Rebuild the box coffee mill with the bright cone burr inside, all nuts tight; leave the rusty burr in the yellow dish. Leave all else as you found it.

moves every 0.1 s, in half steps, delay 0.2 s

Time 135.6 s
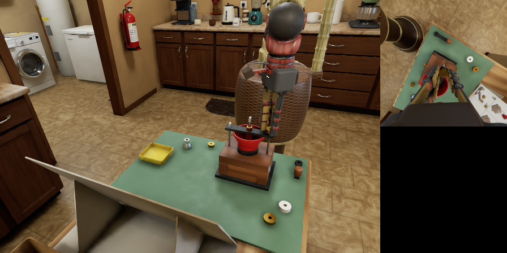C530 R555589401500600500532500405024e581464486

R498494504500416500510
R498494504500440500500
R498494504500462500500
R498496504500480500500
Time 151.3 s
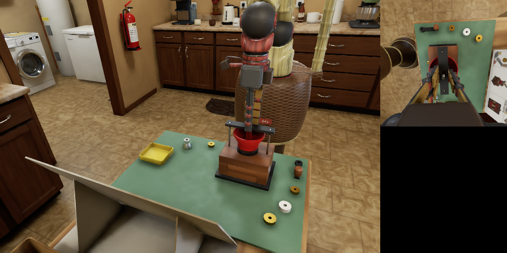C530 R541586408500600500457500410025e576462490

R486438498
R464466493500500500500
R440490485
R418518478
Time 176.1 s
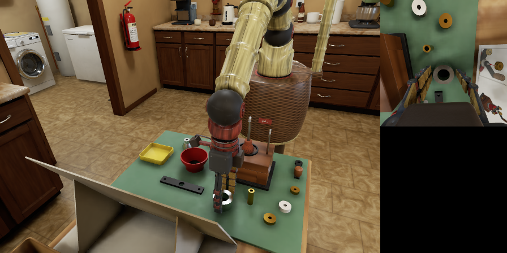C530 R518628373500600500457500410069e557506456

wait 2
R500476504
R500452504500500500466
R500420502
R502404506
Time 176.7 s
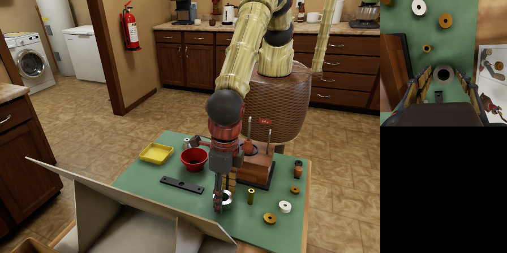C530 R518626373500600500457500410069e557503457

R506392510
R510390518
R515392524
R519394532
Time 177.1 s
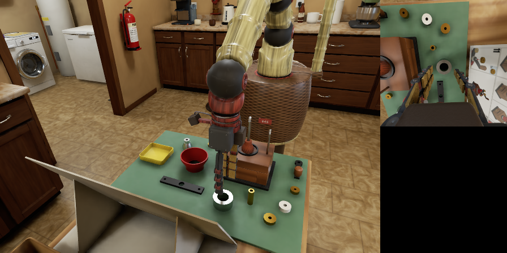C530 R519606374500600499457500410051e560491462

R527402543
R535408553
R543424567
R550438577
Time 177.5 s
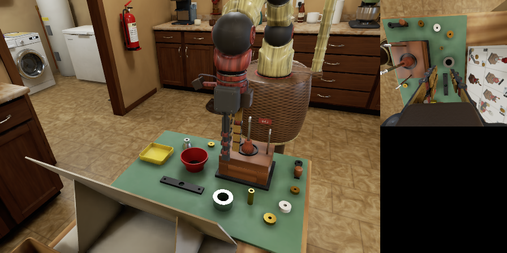C530 R523586381500600499457499410035e566477473

R554460583
R554476581
R548494571
R537506557
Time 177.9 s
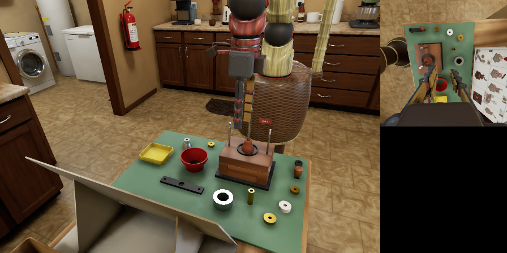C530 R534575397500600499457499410035e574463487

R525512539
R513510524
R504504512
hold
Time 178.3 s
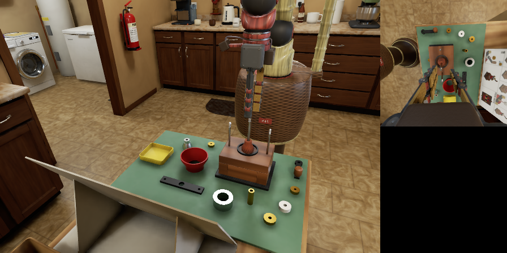C530 R541577407500600500457500410035e577460493

hold
hold
R500514504
R500534502
R500554502
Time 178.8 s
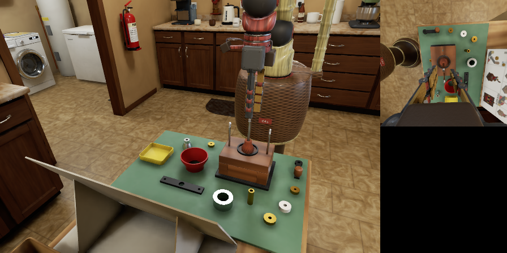C530 R541578408500600500457500410035e577460493

R498560502
R498564504
R498562504
R500558504
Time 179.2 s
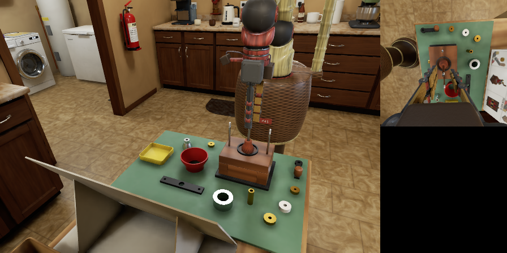C530 R541589407500600500457500410035e575464488

R500552504500500500477
R500536504
R500522504
R500508502
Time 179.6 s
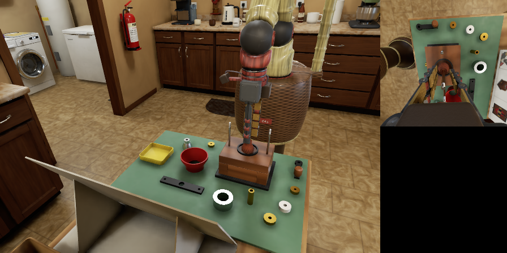C530 R541601408501600501457501410035e573469484

Re496498486
hold
hold
hold
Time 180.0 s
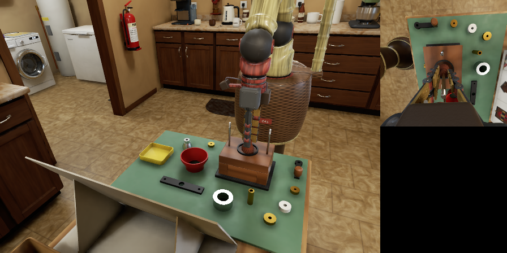C530 R541603407500600500457500410020e573469483

hold
R498498504500500500490
hold
hold
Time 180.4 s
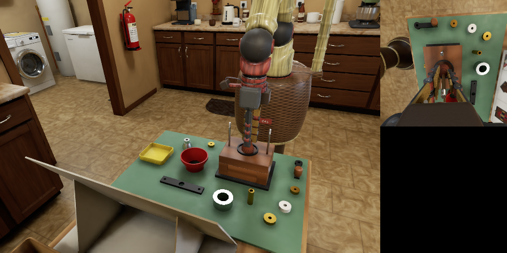C530 R541603407500600500457500410020e573469483

hold
hold
hold
R498476504
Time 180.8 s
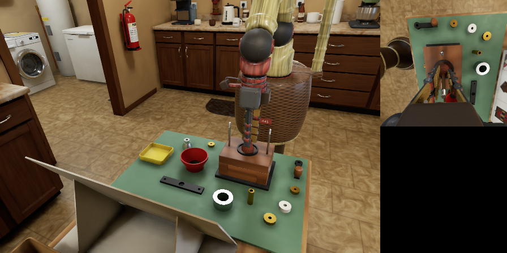C530 R541603407500600500457500410019e573469483

R498452504
R498428504498500500500
R500418506
R498416504
R498416504
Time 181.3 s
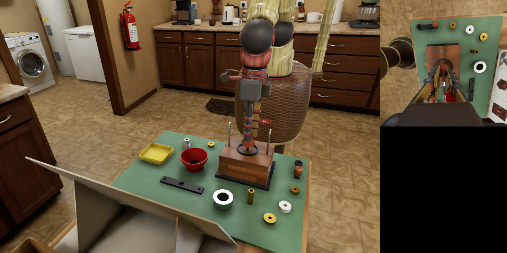C530 R541594408500600500457500410019e575463488

R498418504
R498418504
R492430506
R480446508
